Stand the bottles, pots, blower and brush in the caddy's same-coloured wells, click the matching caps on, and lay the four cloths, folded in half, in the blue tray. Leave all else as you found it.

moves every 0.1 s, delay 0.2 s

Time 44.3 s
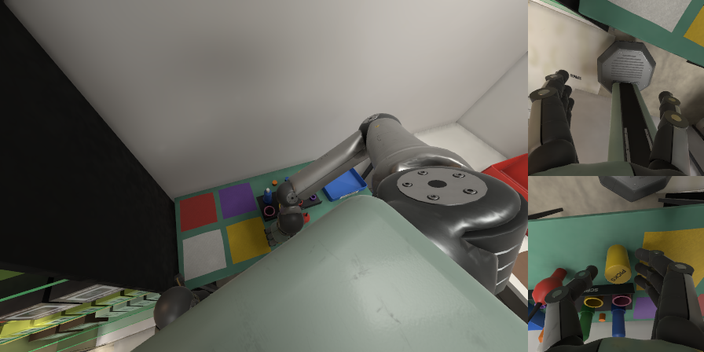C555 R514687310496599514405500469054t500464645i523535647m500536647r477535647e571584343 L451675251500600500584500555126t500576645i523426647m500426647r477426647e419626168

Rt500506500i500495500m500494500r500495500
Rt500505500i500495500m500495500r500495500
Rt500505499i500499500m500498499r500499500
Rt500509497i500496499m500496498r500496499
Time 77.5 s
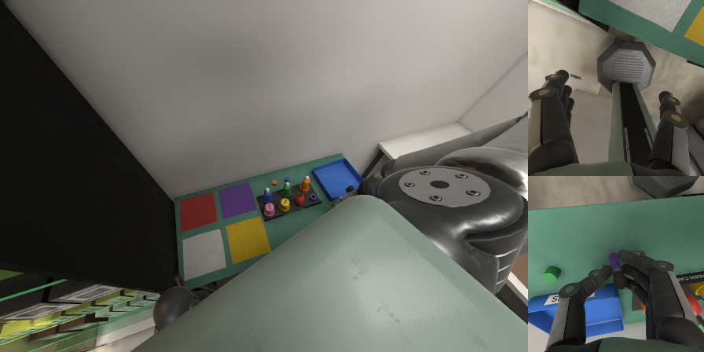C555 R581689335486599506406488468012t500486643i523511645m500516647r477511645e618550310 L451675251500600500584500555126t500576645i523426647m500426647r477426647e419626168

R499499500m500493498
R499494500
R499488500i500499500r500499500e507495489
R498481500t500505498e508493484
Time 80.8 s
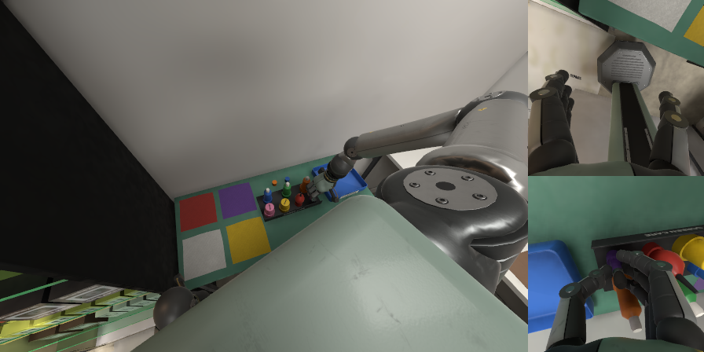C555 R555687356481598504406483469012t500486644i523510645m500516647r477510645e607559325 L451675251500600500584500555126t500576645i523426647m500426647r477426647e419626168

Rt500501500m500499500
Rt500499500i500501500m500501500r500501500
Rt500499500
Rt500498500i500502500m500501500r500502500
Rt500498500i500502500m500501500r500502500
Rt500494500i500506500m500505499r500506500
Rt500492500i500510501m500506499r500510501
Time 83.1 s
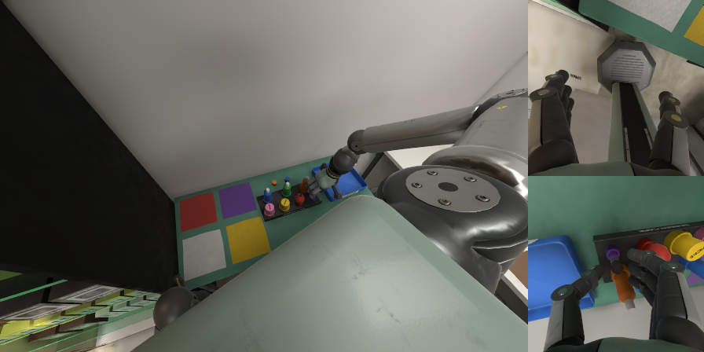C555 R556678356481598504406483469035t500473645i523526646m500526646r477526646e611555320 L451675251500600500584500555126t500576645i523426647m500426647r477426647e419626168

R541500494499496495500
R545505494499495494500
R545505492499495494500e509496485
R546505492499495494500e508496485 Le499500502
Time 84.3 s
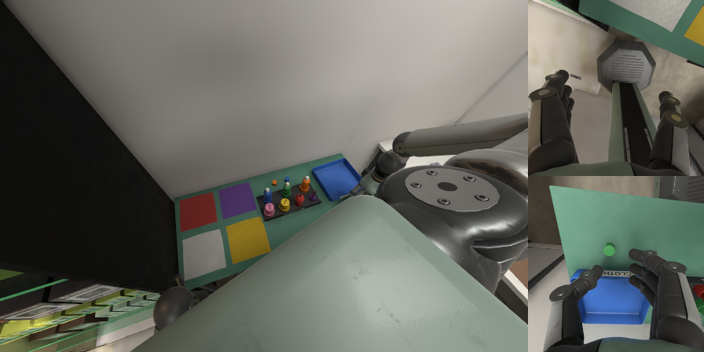C555 R603680348499600500412499453038t500472645i523527646m500527646r477527646e620548306 L451675251500600500584500555126t500576645i523426647m500426647r477426647e419626168

R502513500501500499500
R500506499
hold
hold
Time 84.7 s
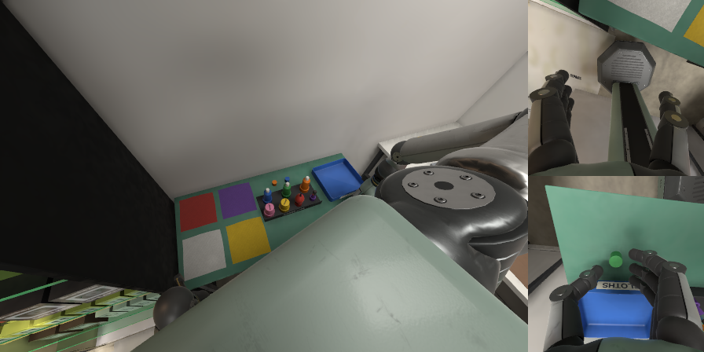C555 R606688348500600500412500453038t500472645i523527646m500527646r477527646e618551311 L451675251500600500584500555126t500576645i523426647m500426647r477426647e419626168

hold
R499505501
R499509502
R499512501
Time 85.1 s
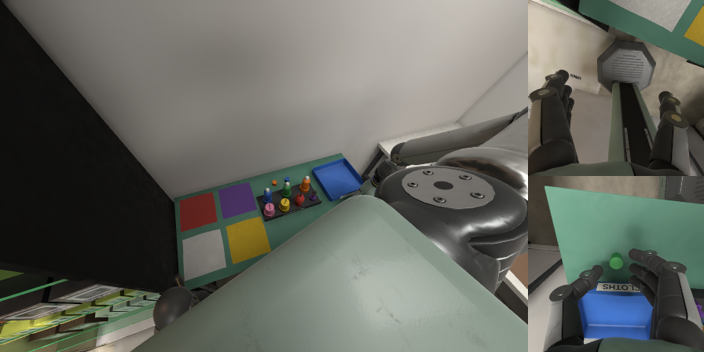C555 R607689348500600500412500453038t500472645i523527646m500527646r477527646e618551311 L451675251500600500584500555126t500576645i523426647m500426647r477426647e419626168

R499512501
R499511501
R499508500
R499504500
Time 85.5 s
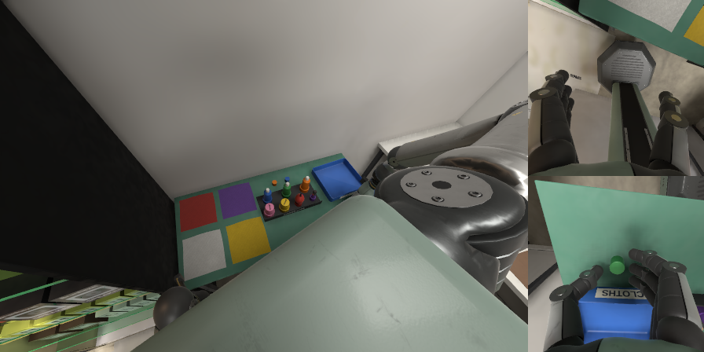C555 R607693348500600500412500453038t500472645i523527646m500527646r477527646e615554315 L451675251500600500584500555126t500576645i523426647m500426647r477426647e419626168

hold
hold
Rt500502500i500499500m500499500r500499500
Rt500505500i500495500m500495500r500495500
Rt500509500i500492500m500492500r500492500
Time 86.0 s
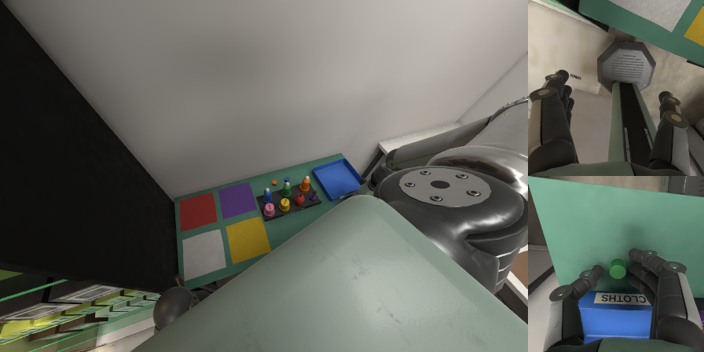C555 R607696348500600500412500453038t500472645i523527646m500527646r477527646e614555316 L451675251500600500584500555126t500576645i523426647m500426647r477426647e419626168

Rt500505500i500490500m500490500r500490500
Rt500505500i500495500m500496500r500495500
Rt500505500i500496500m500496500r500496500
Rt500504499i500499500m500499500r500499500
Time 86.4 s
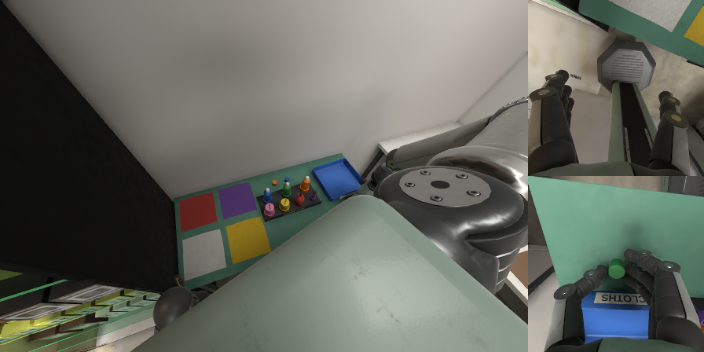C555 R607696348500600500412500453024t500478645i523519647m500519646r477519647e614555316 L451675251500600500584500555126t500576645i523426647m500426647r477426647e419626168

Rt500513495i500494498m500494498r500494498
Rt500520491i500490496m500489496r500490496
Rt500520491i500490496m500487495r500490496
Rt500515494i500493498m500485495r500493498
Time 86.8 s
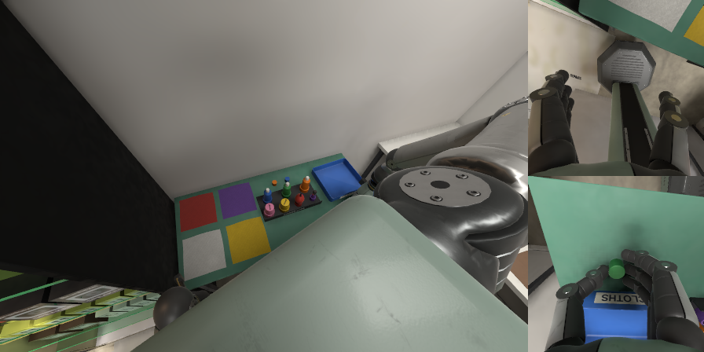C555 R607696348500600500412500453019t500483644i523515646m500519647r477515646e614555316 L451675251500600500584500555126t500576645i523426647m500426647r477426647e419626168

Rt500509497i500498500m500482495r500498500
Rt500506498m500485496
Rt500502500i500503502m500487497r500503502
R498495500t500501500i500504502m500489497r500504502
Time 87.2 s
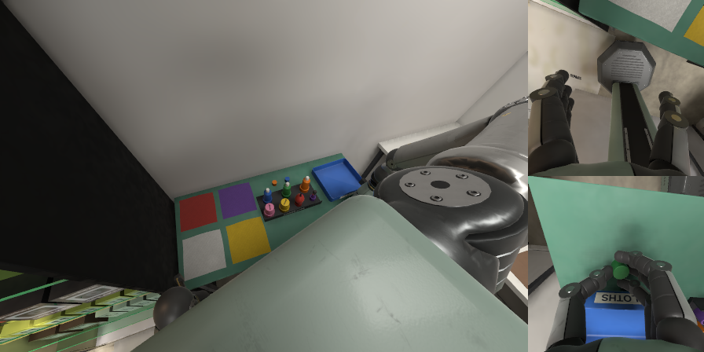C555 R607696348500600500412500453017t500488642i523507643m500522647r477507643e614555316 L451675251500600500584500555126t500576645i523426647m500426647r477426647e419626168

R497488500t500499501i500505502m500491498r500505502
R496479500t500499500i500505501r500505501
R494473500t500499500i500504501m500493498r500504501
R494468500t500499500i500503501m500495498r500503501
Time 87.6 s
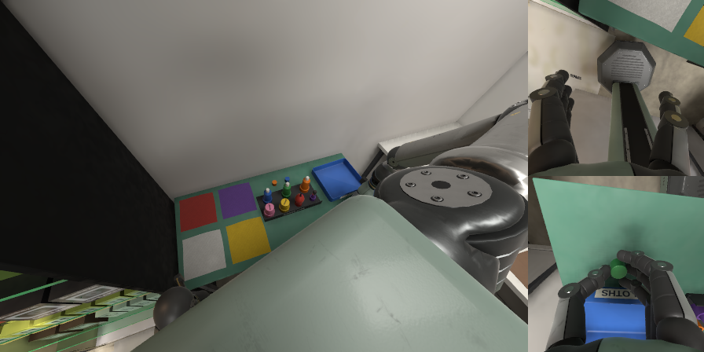C555 R606692348500600500412500453019t500484644i523511645m500520647r477511645e615553314 L451675251500600500584500555126t500576645i523426647m500426647r477426647e419626168

R492464501t500501500m500494498e512489478
R486464502t500504499i500499500m500493498r500499500
R479467503499501501500t500507498i500498499m500493498r500498499
R470474505498502502500
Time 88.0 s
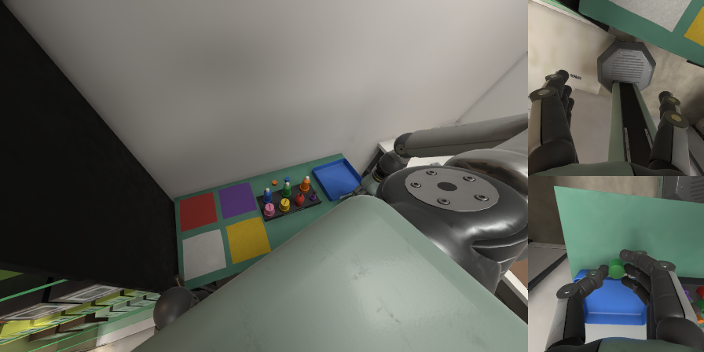C555 R603678349500600501412501453020t500481645i523514646m500518647r477514646e620548306 L451675251500600500584500555126t500576645i523426647m500426647r477426647e419626168

R462480509498503502500
R458486510498503502500t500505498m500494498
R455489510499503503500t500504499
R455491510499504503500t500503499
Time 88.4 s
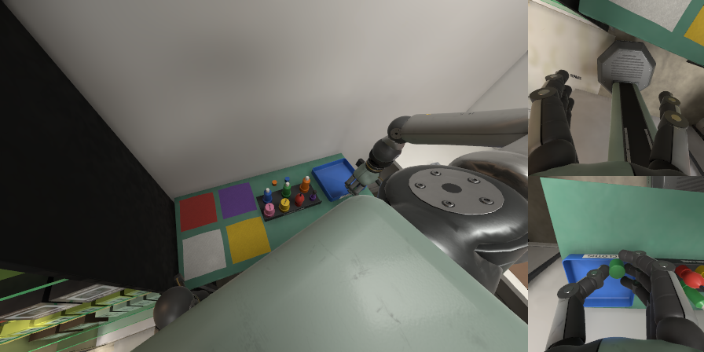C555 R590667351498600499410497456018t500483645i523513645m500519647r477513645e621546304 L451675251500600500584500555126t500576645i523426647m500426647r477426647e419626168

R455491509498504502500i500500501m500493498r500501501
R454493509498503502500
R455495509499503503500
R455496508499503503500t500502499i500501500m500494498
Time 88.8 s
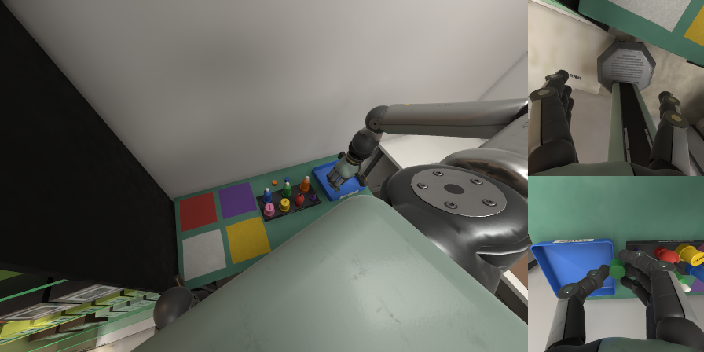C555 R571663355494600497408493461019t500482645i523513646m500519647r477513646e617550312 L451675251499600500584500555126t500576645i523426647m500426647r477426647e419626168

R454497507499502503500t500502500m500495499
R453499507500502502500t500501500r500501500
R454501506500502502500i500501500
R455501506499502502500m500496499
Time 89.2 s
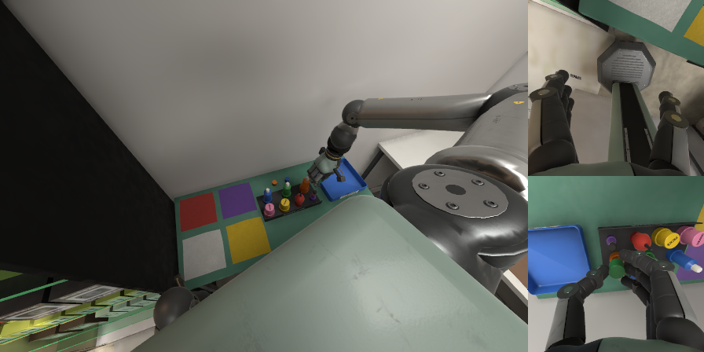C555 R552661359489599496407489465019t500482645i523513646m500519647r477514646e610553322 L451675251500600500584500555126t500576645i523426647m500426647r477426647e419626168

R457501505499502502500
R462501505500502502500i500501500e481504517
R468502504500502502500e483503514
R478506503e487503510
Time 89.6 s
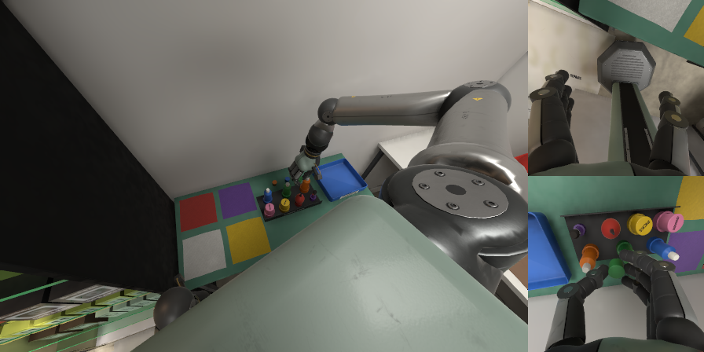C555 R533662361487599496406486468020t500481645i523514646m500518647r477515646e601558332 L451675251500600500584500555126t500576645i523426647m500426647r477426647e419626168

R487511501
R493512501
R498512501t500503499m500495499
R499508500
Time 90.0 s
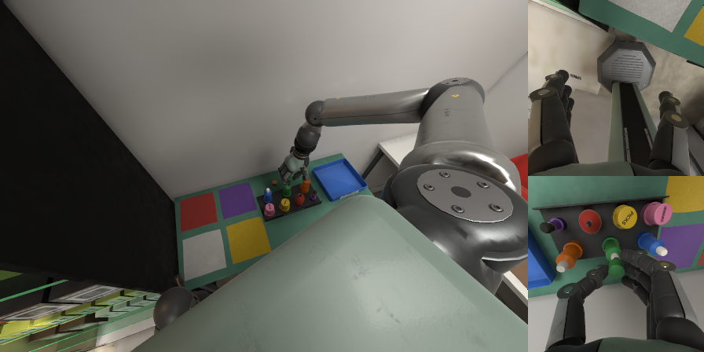C555 R525664362485599496406485469020t500481645i523515646m500518647r477515646e594559337 L451675251500600500584500555126t500576645i523426647m500426647r477426647e419626168

Ri500499500
Rm500496498
hold
Rt500502499
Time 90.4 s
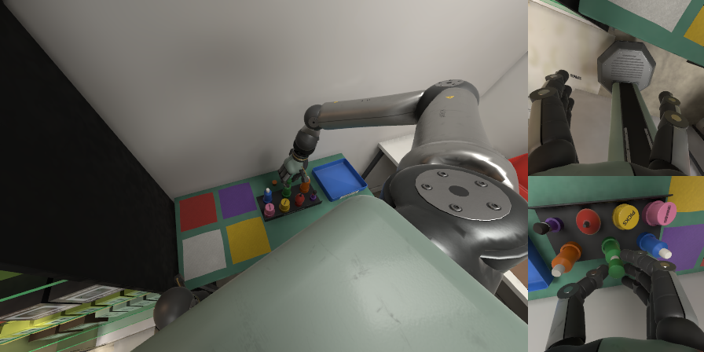C555 R525668362485599496406485469019t500481645i523515646m500518647r477515646e593561338 L451675251500600500584500555126t500576645i523426647m500426647r477426647e419626168

R498500500501500496500m500496499
R496501500502500493500t500503499m500495499
R494501499502501491500t500504499r500499500
R495502499501501491500t500505499i500499500
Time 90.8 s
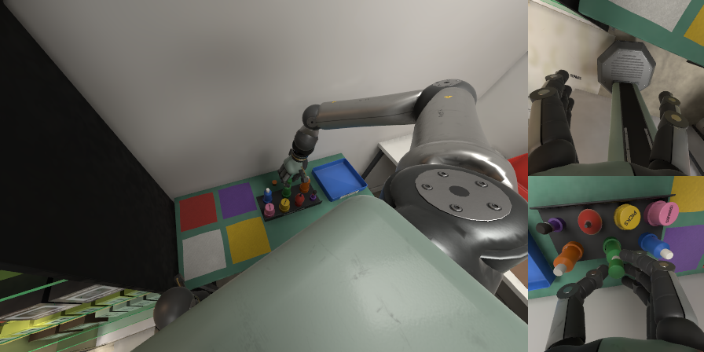C555 R525668362489599497406489469020t500481645i523514646m500518647r477515646e592561338 L451675251499600500584500555126t500576645i523426647m500426647r477426647e419626168

hold
R499501500500500498500t500504499
R500500500t500502499
Ri500501500
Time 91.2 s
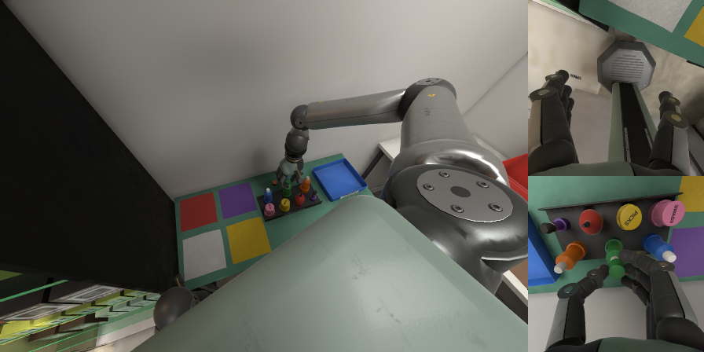C555 R524668362498600499405498469019t500482645i523513646m500519647r477514646e586562342 L452675251500600500584500555126t500576645i523426647m500426647r477426647e420626168

Rt500501500m500496499r500501500
R499500501
R501501501i500501500m500497499
R501501501
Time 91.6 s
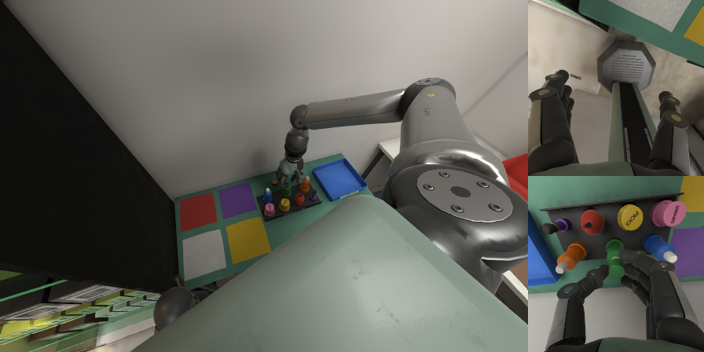C555 R524668362499600499405498470020t500481645i523514646m500519647r477514646e585562342 L451675251500600500584500555126t500576645i523426647m500426647r477426647e419626168

hold
hold
Rt500501499
hold
hold
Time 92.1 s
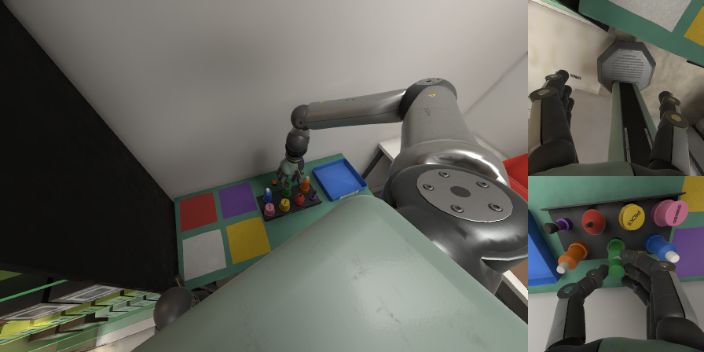C555 R525668362498600499405498470020t500481645i523514646m500519647r477515646e585562342 L451675251500600500584500555126t500576645i523426647m500426647r477426647e419626168

R498501500t500503499m500496499
R498502500t500506499i500499500m500495499r500498500
R498503500t500507498i500498499m500494498r500498499
R498503500
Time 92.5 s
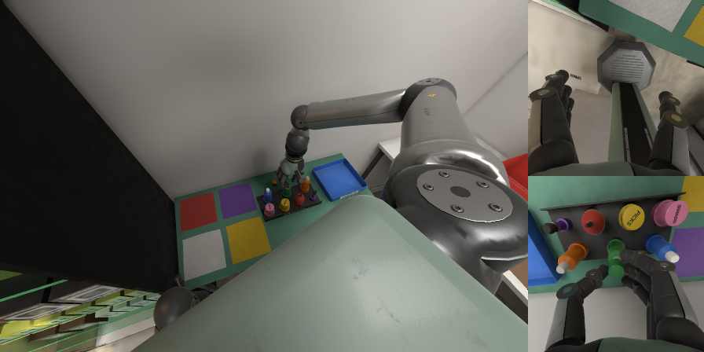C555 R524668362498600499405498470020t500481645i523515646m500518647r477515646e585562342 L451675251500600500584500555126t500576645i523426647m500426647r477426647e419626168

R499504500t500504499i500499500r500499500
R499505500t500503499m500495498
R499504500t500502500i500501501m500495499r500501501
R498504500t500501500
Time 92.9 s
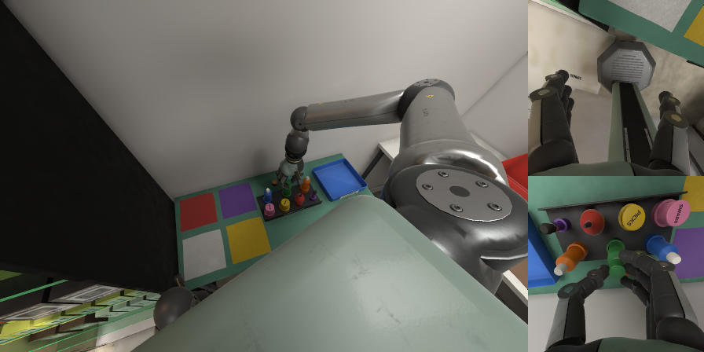C555 R524670362499600499405498470019t500483645i523513646m500519647r477513646e585563342 L451675251500600500584500555126t500576645i523426647m500426647r477426647e419626168

R498504501m500496499r500501500
R499504501i500501500r500501500
R499504500
Rt500501499r500501500
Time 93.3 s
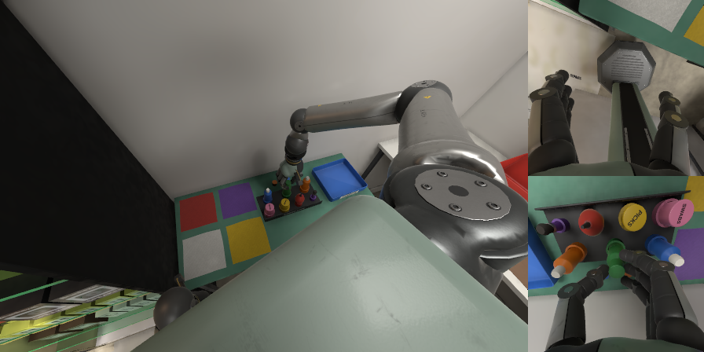C555 R524672362499600499405498470019t500482645i523514646m500519647r477514646e584563343 L451675251500600500584500555126t500576645i523426647m500426647r477426647e419626168

hold
Rm500497499
hold
Rt500504499i500499500m500495499r500499500
R499502500t500505499
R499503500t500506498i500498499m500494498r500498499
